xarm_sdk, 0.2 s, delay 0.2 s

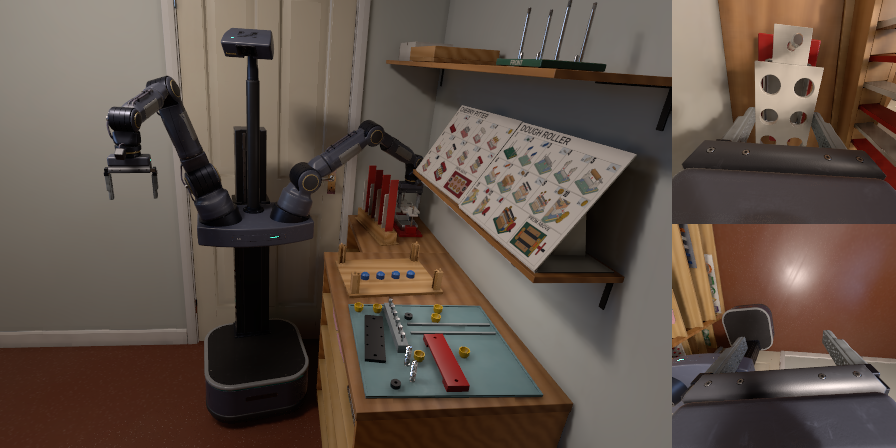R 363 -399 350, 0 0 -100, 0 -100 0, 110. L -56 750 123, 0 0 -100, -16 -99 0, 79. Base. Camera 1682 -181 772, -88 29 -37, 29 96 7
right.set_servo_cartesian([362.8, -398.5, 349.7, -180.0, 0.1, 0.0])
right.set_gripper_position(850)
left.set_servo_cartesian([-55.5, 750.3, 123.2, 179.7, 0.2, -9.4])
left.set_gripper_position(613)
base.move(0.0, 0.0, 0.0)

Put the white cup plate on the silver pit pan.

right.set_servo_cartesian([362.7, -398.2, 349.8, -180.0, 0.1, 0.0])
left.set_servo_cartesian([-55.7, 750.6, 65.8, 179.8, 0.2, -9.4])
left.set_gripper_position(545)
base.move(0.1, 0.0, 0.0)
